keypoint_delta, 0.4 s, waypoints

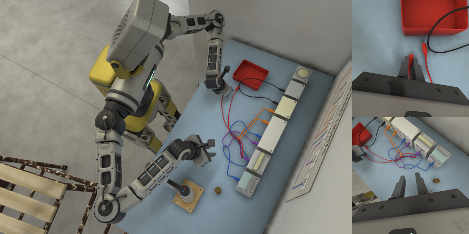R -9 1033 298, 49 84 21, 40 0 -92, 27. L 94 1258 696, 37 88 30, 63 0 -78, 11. Base. Camera 1274, -13 91 40, 99 14 0

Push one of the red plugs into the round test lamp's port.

L508485497493500507507500490 B500500500
